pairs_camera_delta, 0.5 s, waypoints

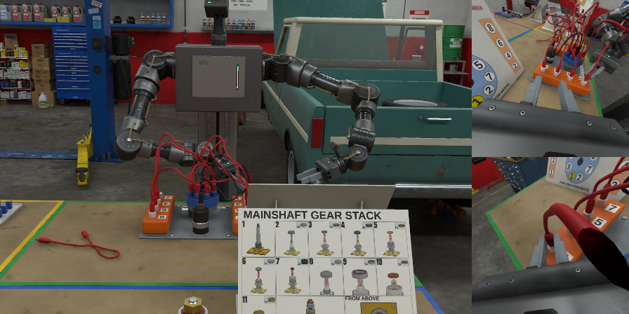R 32 111 1848, 71 63 -32, -56 21 -81, 15. L 232 76 1695, -93 34 -10, -20 -26 94, 34. Base. Camera 697, 2 -96 -26

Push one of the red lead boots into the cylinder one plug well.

R: position x=+1 y=+9 z=+3 rotation rx=+0.6 ry=-0.2 rz=+0.9 grip=-15 | L: position x=+0 y=+0 z=+0 | base forward=+0 left=+0 turn_left=+0.0
